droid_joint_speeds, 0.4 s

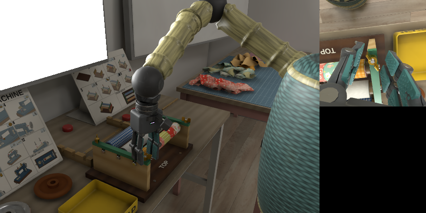R joints 119 1 75 111 -66 -68 -62, 478 254 895, 0 0 -100, 29 96 1, 42. Torso joints 501. Base. Camera 19 851 1394, 52 -75 -41, -81 -58 4

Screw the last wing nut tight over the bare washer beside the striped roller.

[-0.09, 0.02, 0.07, 0.00, -0.07, -0.09, -0.76, 0.93, -0.002, 0.000, 0.000, 0.000]
